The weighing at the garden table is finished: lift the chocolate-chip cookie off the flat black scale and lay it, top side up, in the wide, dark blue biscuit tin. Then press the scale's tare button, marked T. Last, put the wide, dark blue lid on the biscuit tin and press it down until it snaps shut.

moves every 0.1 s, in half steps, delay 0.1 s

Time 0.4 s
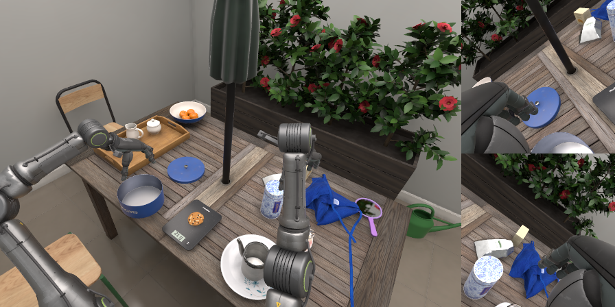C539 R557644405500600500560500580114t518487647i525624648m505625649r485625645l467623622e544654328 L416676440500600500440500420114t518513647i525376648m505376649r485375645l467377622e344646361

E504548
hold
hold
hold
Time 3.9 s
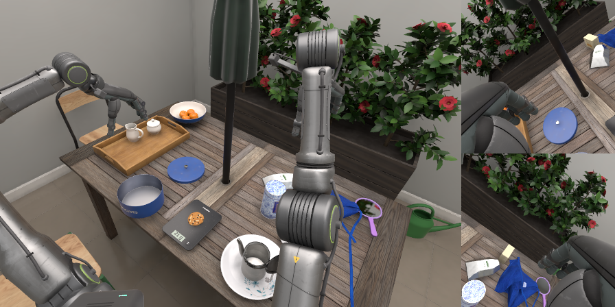C539 R557590405500600500560500580114t518487647i525624648m505625649r485625645l467623622e543601327 L416623440500600500440500420114t518513647i525376648m505376649r485375645l467377622e345594360

R501446494e498448502 L500446496e502446502
R501446494e498446500 L500444496e504444502
R501446494e496444500 L500444496e504444502
R500444496e494442497 L500442496e504444500
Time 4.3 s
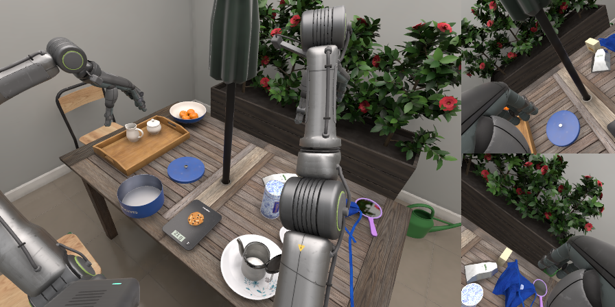C539 R557581405500600500560500580114t518487647i525624648m505625649r485625645l467623622e543591327 L416614440500600500440500420114t518513647i525376648m505376649r485375645l467377622e345585360

R499444494e494442499 L500442496e504444502
R499444494e496444500 L498444496e504444502
R501446494e496446500 L498446496e504446502
R500448496e496448500 L500446496e504448502
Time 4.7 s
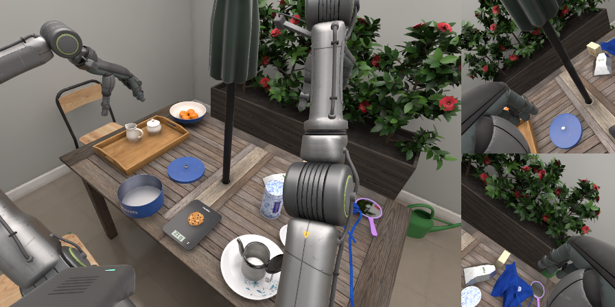C539 R557571405500600500560500580114t518487647i525624648m505625649r485625645l467623622e542582327 L416604440500600500440500420114t518513647i525376648m505376649r485375645l467377622e345575360

R500448496e496446500 L500446496e504446502
R501446494e496444500 L501444494e504444502
R501446494e496446500 L501444494e504446502
R501446494e496446500 L501444494e504446502
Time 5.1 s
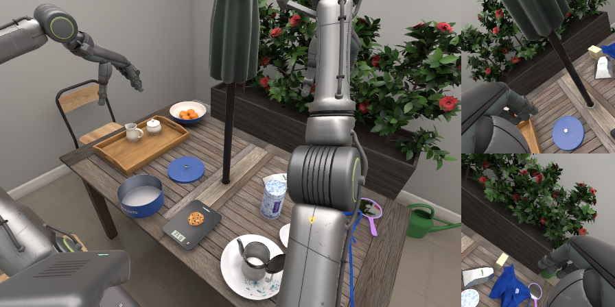C539 R557562405500600500560500580114t518487647i525624648m505625649r485625645l467623622e542572327 L416595440500600500440500420114t518513647i525376648m505376649r485375645l467377622e345566360

R501448494e496446500 L500446496e504446502
R501448494e496446500 L500446496e504446502
R501448494e496448500 L500448496e504448502
R501450494e498452502 L500450496e502450504
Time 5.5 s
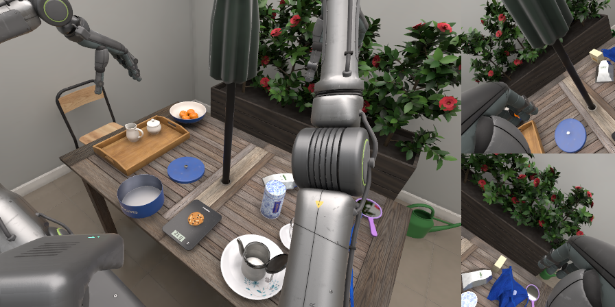C539 R557553405500600500560500580114t518487647i525624648m505625649r485625645l467623622e543563327 L416585440500600500440500420114t518513647i525376648m505376649r485375645l467377622e345557360

R501456494e503460506 L498456496e497456508
R501464494e505470510 L498462496e495462510
R500474496e503476506 L500470496e497470508
R500480496e498480502 L500480496e502478504
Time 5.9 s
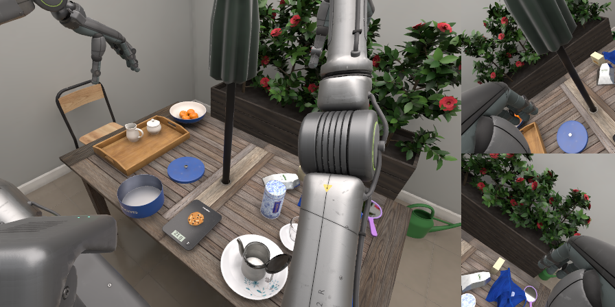C539 R557545405500600500560500580114t518487647i525624648m505625649r485625645l467623622e544556328 L416578440500600500440500420114t518513647i525376648m505376649r485375645l467377622e344549360

L501488494
hold
hold
hold
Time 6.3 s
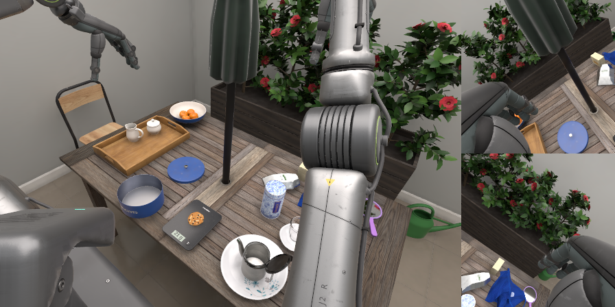C539 R557544405500600500560500580114t518487647i525624648m505625649r485625645l467623622e544554328 L416577440500600500440500420114t518513647i525376648m505376649r485375645l467377622e343547361

hold
L500496496
Li499500500m500503500
Li497500500m500523497r500515501l500504502
Li495500500m501556479r500546492l503532508
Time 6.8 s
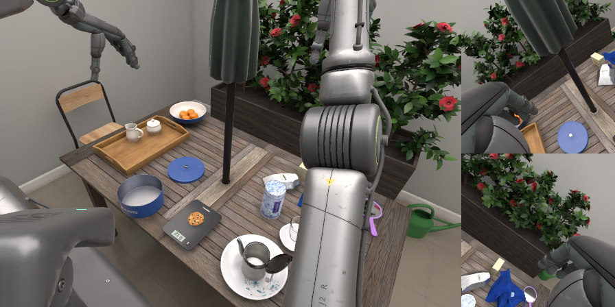C539 R557544405500600500560500580114t518487647i525624648m505625649r485625645l467623622e544554328 L417576440500600500440500420114t518513647i525376648m505377649r485375645l467377622e344547361

Li494500500m502565451r502572461l507566492
Lm502546446r503560441l508571458
Lm502518462r502530449l505543445
Ll501510460
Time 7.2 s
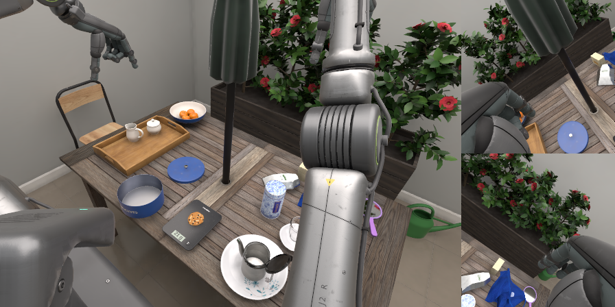C539 R557544405500600500560500580114t518487647i525624648m505625649r485625645l467623622e544554328 L416576440500600500440500420083t518513647i518377648m507447598r487452598l475452601e344546361

Lm500500495r501500493l500499485
Lm500500498r501500497l500498495
L498498496r501500497l500499497
L498500496r500499495l501500497
L498504498
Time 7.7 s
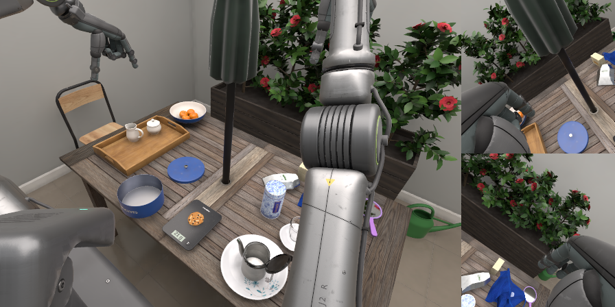C539 R557544405500600500560500580114t518487647i525624648m505625649r485625645l467623622e544554328 L416576440500600500440500420083t518513647i518376648m507448589r489453582l474453573e344547361

L496510500500502500500
L496516502
L494520503498504502500
L492526505498504502500
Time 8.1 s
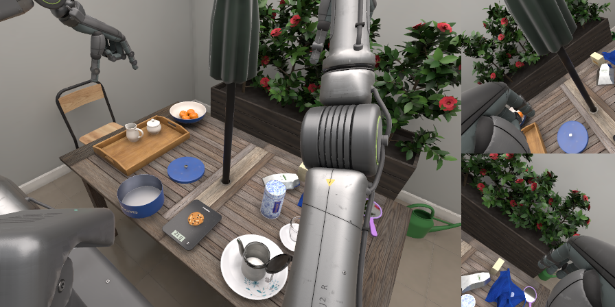C539 R557544405500600500560500580114t518487647i525624648m505625649r485625645l467623622e544554328 L416578441500600500439500421083t518513647i518376648m507448589r488452579l475454571e343549362

L492530505498506504500
L491536507498506502500
L491540509498506504500
L491546509496506502500
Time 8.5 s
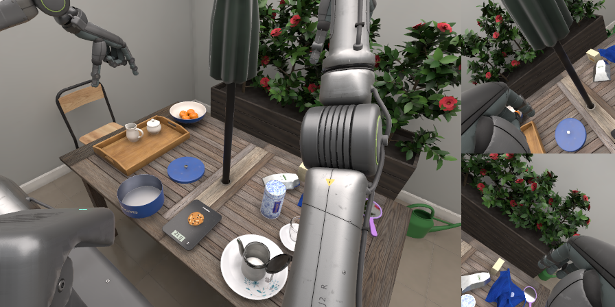C539 R557544405500600500560500580114t518487647i525624648m505625649r485625645l467623622e544554328 L414583443499600498437498422083t518513647i518376648m507448589r488452579l475454571e341553365

L491552509496508504500
L491556509496508504500
L491560511498510504500
L493564511498510504500
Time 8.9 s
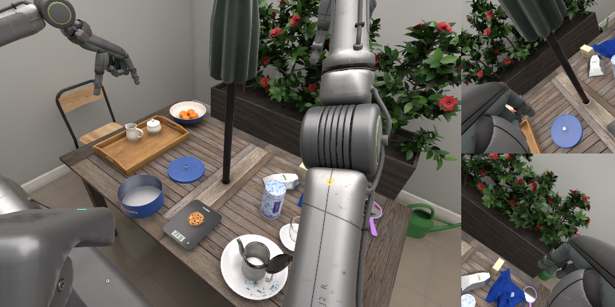C539 R557544405500600500560500580114t518487647i525624648m505625649r485625645l467623622e544554328 L413593445497600495434495425083t518513647i518376648m507448589r488452579l475454571e339560371

L495570510498512502500
L495574510496512504500e489568537
L497578508496512504500e491572537
L499580508496512504500e495566532
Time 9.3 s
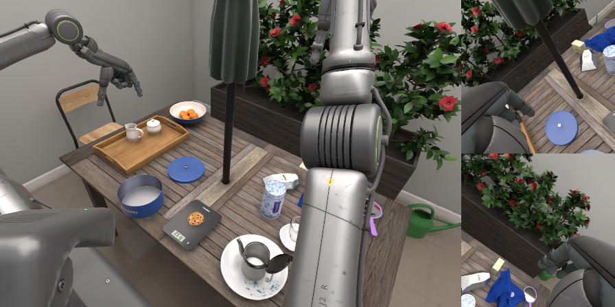C539 R557544405500600500560500580114t518487647i525624648m505625649r485625645l467623622e544554328 L412605448495600494429492430083t518513647i518376648m507448589r488452579l475454571e336573378

L504582504498514502500e495578540
L506584503498514502500
L508588503498514502500
L512590501498514502500
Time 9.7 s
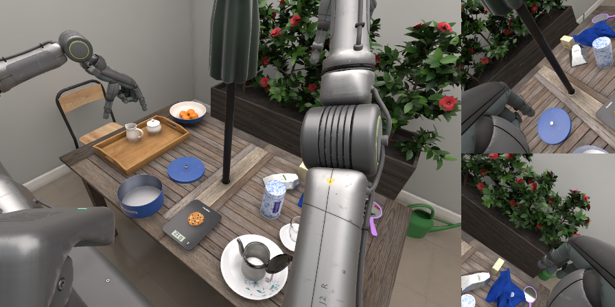C539 R557544405500600500560500580114t518487647i525624648m505625649r485625645l467623622e544554328 L413620451493599492423489437083t518513647i518376648m507448589r488452579l475454571e335583384

L516592499498514502500
L520590498498516502500
L525590494500516502500
L529588492500516502500
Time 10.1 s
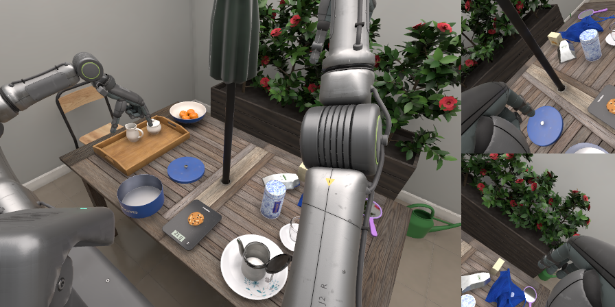C539 R557544405500600500560500580114t518487647i525624648m505625649r485625645l467623622e544554328 L416636451491599491418487444083t518513647i518376648m507448589r488452579l475454571e336600390

L533588491500516500500
L537588489500516500500
L541586488500516498500
L544584484500516498500
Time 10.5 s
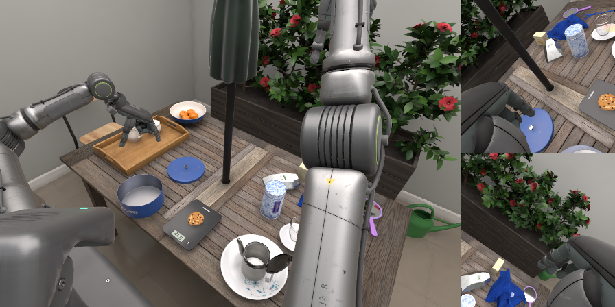C539 R557544405500600500560500580114t518487647i525624648m505625649r485625645l467623622e544554328 L421653451490599491413487452083t518513647i518376648m507448589r488452579l475454571e339618395

L546580482500516498500
L548578478502516498500
L550574478502514498500
L552572476502514498500
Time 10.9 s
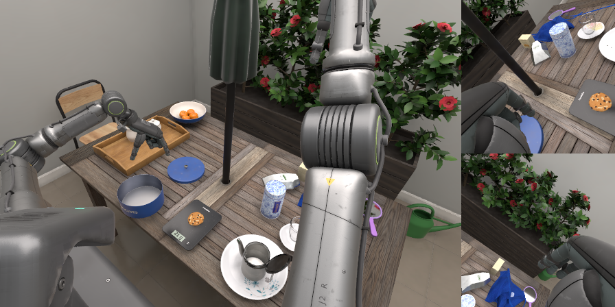C539 R557544405500600500560500580114t518487647i525624648m505625649r485625645l467623622e544554328 L429668448490599492409488461083t518513647i518376648m507448589r488452579l475454571e345637398

L554568475502514496500
L557564471502514496500
L557560471502512496500
L557556469502512496500
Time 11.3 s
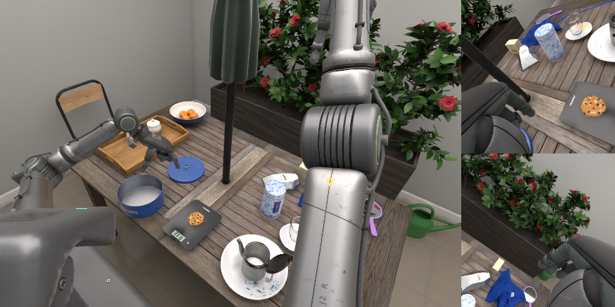C539 R557544405500600500560500580114t518487647i525624648m505625649r485625645l467623622e544554328 L439681445491599494406490469083t518513647i518376648m507448589r488452579l475454571e353653398

L555552469502512496500
L555548469502510496500
L555544469502510496500
L553538468502510496500
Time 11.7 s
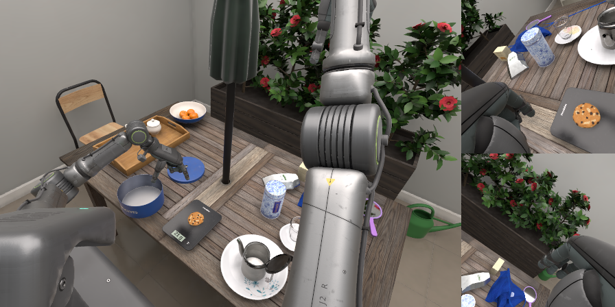C539 R557544405500600500560500580114t518487647i525624648m505625649r485625645l467623622e544554328 L449691440493600496403492475083t518513647i518376648m507448589r488452579l475454571e362668396

L553534468503508494500
L549530468503508494500
L547528468502508496500
L545524470502506496500
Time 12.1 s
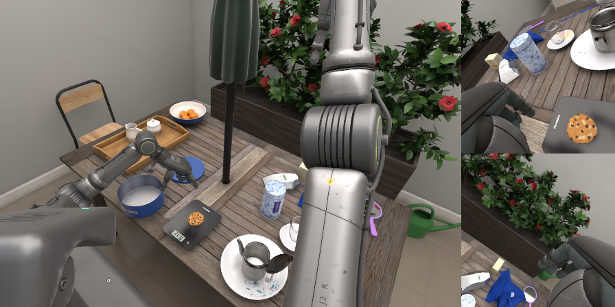C539 R557544405500600500560500580114t518487647i525624648m505625649r485625645l467623622e544554328 L458698435495600497402495481083t518513647i518376648m507448589r488452579l475454571e371679393

L543522472502506496500
L538518473502506496500
L534516475
L532512477502504496500
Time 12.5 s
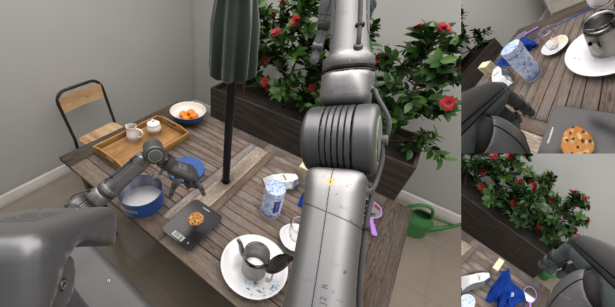C539 R557544405500600500560500580114t518487647i525624648m505625649r485625645l467623622e544554328 L466702430497600499401497485083t518513647i518376648m507448589r488452579l475454571e379687390

L530510479
L526508482
L521506484500502498500
L517504487
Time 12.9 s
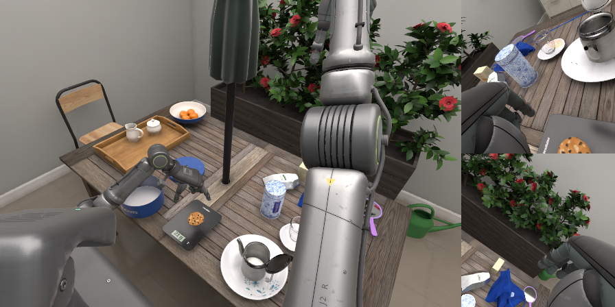C539 R557544405500600500560500580114t518487647i525624648m505625649r485625645l467623622e544554328 L471705427499600500401499486083t518513647i518376648m507448589r488452579l475454571e385692387

L513504487500504498500
L509502491
hold
L502498496
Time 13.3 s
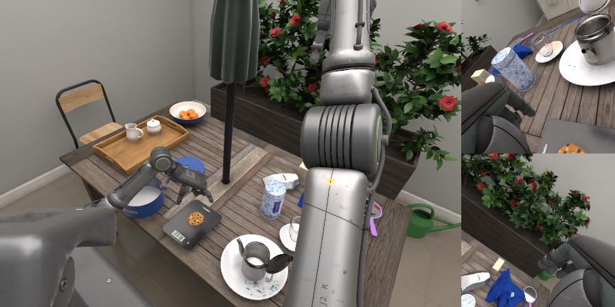C539 R557544405500600500560500580114t518487647i525624648m505625649r485625645l467623622e544554328 L474706425500600500401500488083t518513647i518376648m507448589r488452579l475454571e387694386

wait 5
L500496496
L501494494
hold
hold
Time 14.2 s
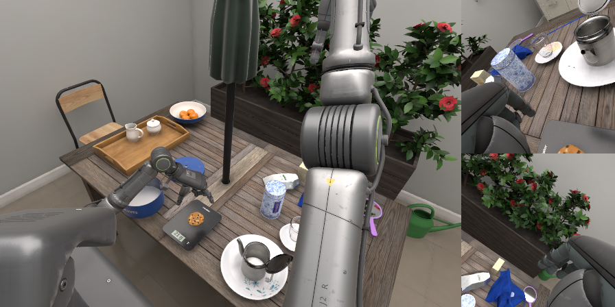C539 R557544405500600500560500580114t518487647i525624648m505625649r485625645l467623622e544554328 L474706425500600500401500488083t518513647i518376648m507448589r488452579l475454571e388694386

hold
L500526498t500499500i500504501
L500554500500498500500t500496501i500509501
L498580500t500493501i500510501
L498586500t500492501i500507501
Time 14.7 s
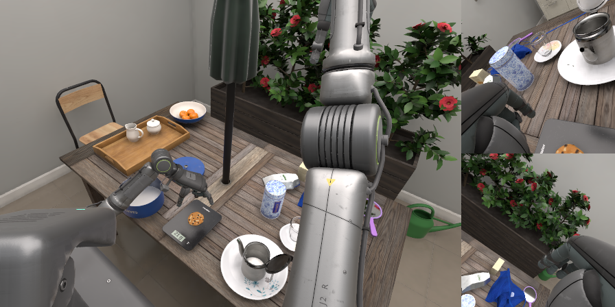C539 R557544405500600500560500580114t518487647i525624648m505625649r485625645l467623622e544554328 L474710425500600500401500488079t518511647i518381649m507448589r488452579l475454571e388696383

L498578498t500494500i500505500
L500564498t500495500
L500536498t500496500
L500516498i500503500
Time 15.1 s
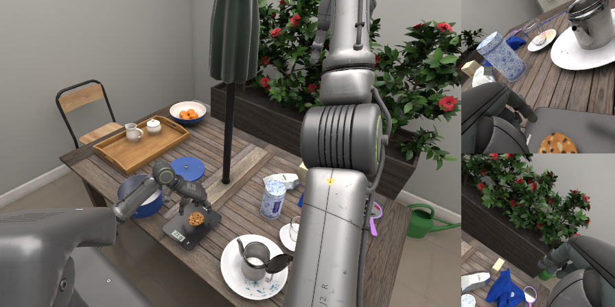C539 R557544405500600500560500580114t518487647i525624648m505625649r485625645l467623622e544554328 L474724425500600499401500487066t518503648i518390649m507448589r488452579l475454571e389702376

Lt500497500i499500500
L500498496
Li500499500
hold
L500502498
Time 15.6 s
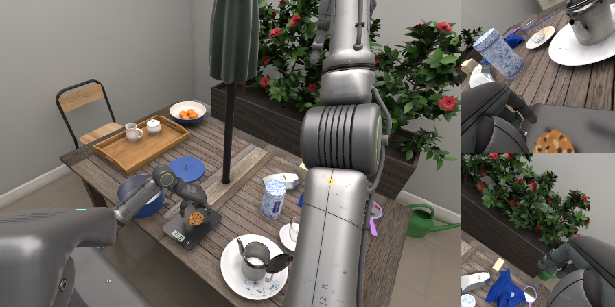C539 R557544405500600500560500580114t518487647i525624648m505625649r485625645l467623622e544554328 L474726425500600499401500487062t518499648i518390649m507448589r488452579l475454571e389703374

L500506498
L500510498
L500510498
L500510498
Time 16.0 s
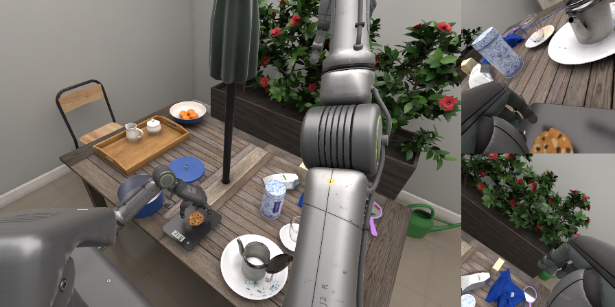C539 R557544405500600500560500580114t518487647i525624648m505625649r485625645l467623622e544554328 L474728425500600499401500487061t518499648i518390649m507448589r488452579l475454571e389704374

L500510498
L500512496
L500512496
L500512498
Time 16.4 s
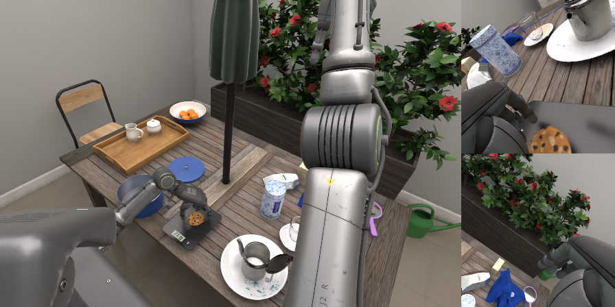C539 R557544405500600500560500580114t518487647i525624648m505625649r485625645l467623622e544554328 L474730425500600499401500487061t518499648i518390649m507448589r488452579l475454571e389705372

L500510498
L500510498
L500510496
L500498498i500499500
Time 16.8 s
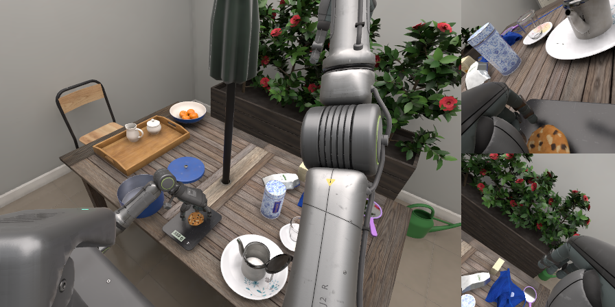C539 R557543405500600500560500580114t518487647i525624648m505625649r485625645l467623622e544554328 L474732425500600500401500487062t518499648i518391649m507448589r488452579l475454571e390705371

hold
hold
hold
hold
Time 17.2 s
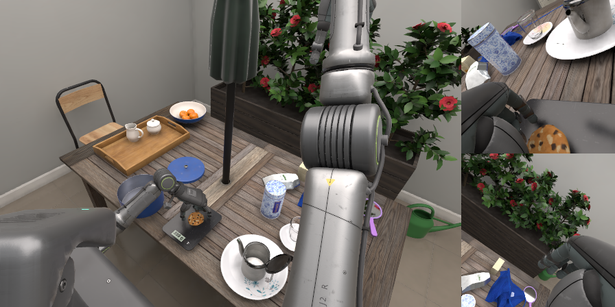C539 R557544405500600500560500580114t518487647i525624648m505625649r485625645l467623622e544554328 L474732425500600499401500487062t518499648i518390649m507448589r488452579l475454571e390705372

Lt499500500
L498498496t500497500i500504500
L497498494t500495500i500506500
L495496492
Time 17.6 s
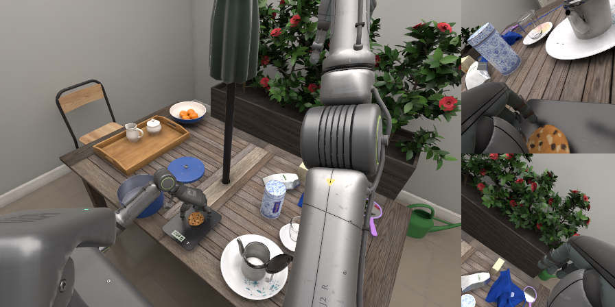C539 R557544405500600500560500580114t518487647i525624648m505625649r485625645l467623622e544554328 L474732425500600499401500487060t518498648i518391649m507448589r488452579l475454571e390705372

L497498494t500495500i500506500
L498498496t500495500i500505500
Lt500495500
Lt500496500i500505500m500500499r500500499l500500499
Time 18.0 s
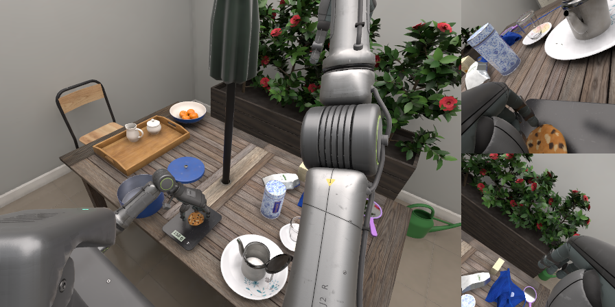C539 R557544405500600500560500580114t518487647i525624648m505625649r485625645l467623622e544554328 L473731424500600500401500487051t518492648i518398649m507448589r488452579l475454571e389705371

Lt500492500i501510500m500500497r500500497l500500497
Lt500489500i501512500m500500496r500500496l501500497
Lt500491500i500507500m500500496l501499497
Lt500494500i500506500m500500496r500500496l501499497
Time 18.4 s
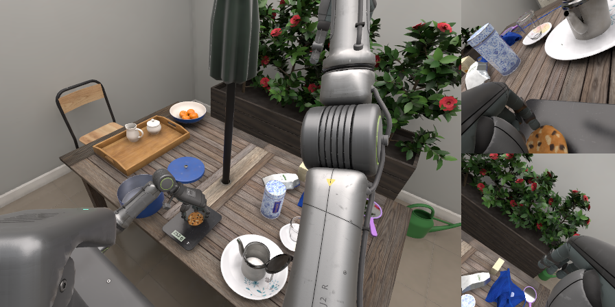C539 R557544405500600500560500580114t518487647i525624648m505625649r485625645l467623622e544554328 L473731424500600499401500487042t518486648i518405649m507448585r489452576l475454568e389705371

Lt500496500m500500496l500500497
Li500505500m500500496r500499497l500500497
Lt500498500i500503500m500500498l500499499
L499500506m500500501r499499500l500499501
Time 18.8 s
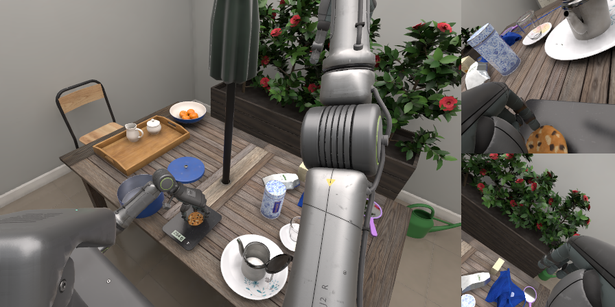C539 R557544405500600500560500580114t518487647i525624648m505625649r485625645l467623622e544554328 L473731424500600499401500487042t518486648i518405649m507448580r489452572l475453565e389705371

L498500524r499499501
L496500548m500500502r500500502
L492500574
L490500589502498500500
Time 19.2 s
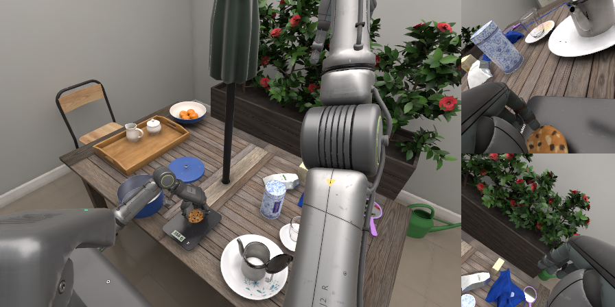C539 R557543404500600500560500580114t518487647i525624648m505625649r485625645l467623622e544554328 L473731429500600499401500488042t518486648i518405649m507448582r488451573l475452566e389704374

L490500591
L491500582
L492500566
L494498548
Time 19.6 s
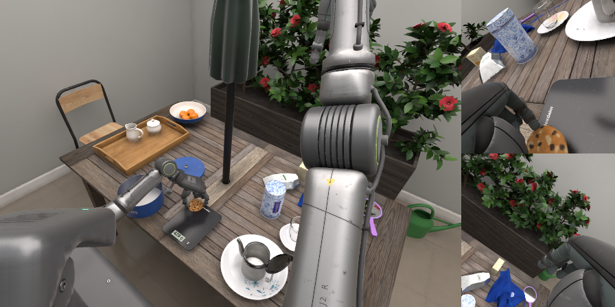C539 R557544405500600500560500580114t518487647i525624648m505625649r485625645l467623622e544554328 L471731444500600499401500487042t518486648i518405649m507448582r489452574l475452566e391697383

hold
hold
hold
hold
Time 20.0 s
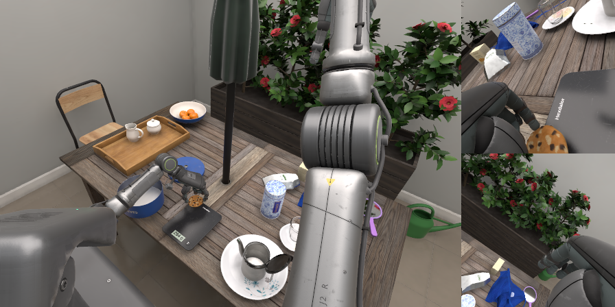C539 R557544405500600500560500580114t518487647i525624648m505625649r485625645l467623622e544554328 L471731449500600500401500487042t518486648i518405649m507448582r489452574l475452566e392695387

L498500498t499499500i500502500m500500501
L496500496t500499500i500501500m500500501
L496502496t500501500i500499500m500500499
L496504498m500500499
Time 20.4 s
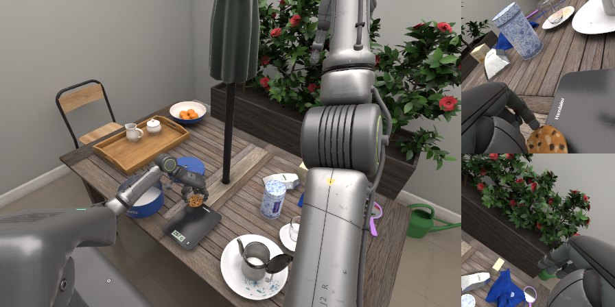C539 R557544405500600500560500580114t518487647i525624648m505625649r485625645l467623622e544554328 L471731449500600500401500487042t518486648i518404649m507448583r489452574l475452566e392695386

L498504498t500502500i500499500
L498504498t500502500i500499500
L500502496t500505500i500496500
Lt500506500i500494500m500500503r500500502l500500502
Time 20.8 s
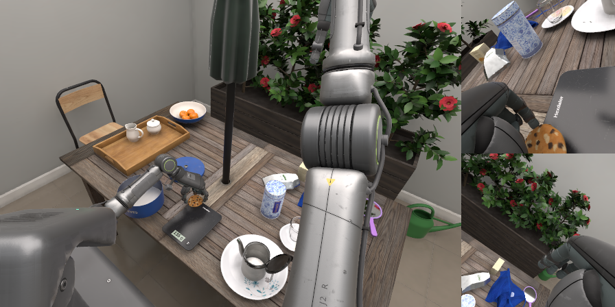C539 R557544405500600500560500580114t518487647i525624648m505625649r485625645l467623622e544554328 L470732449500600500401500487046t518489648i518402649m507448582r489452574l475452566e391695386

Lt500504500m500500505l500501503
Lt500501500i500498500m500500505r500500502
Lt500499500r500500502l500501503
Li500502500m500500502r500501503
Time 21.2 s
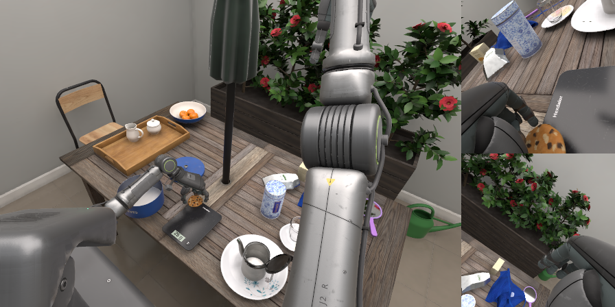C539 R557544405500600500560500580114t518487647i525624648m505625649r485625645l467623622e544554328 L470733449500600500401500487053t518493648i518396649m507448587r489452576l474453569e391695386

Lt500496500i500505500
Lt500496500
Lt500496500i500505500
Lt500496500i500505500
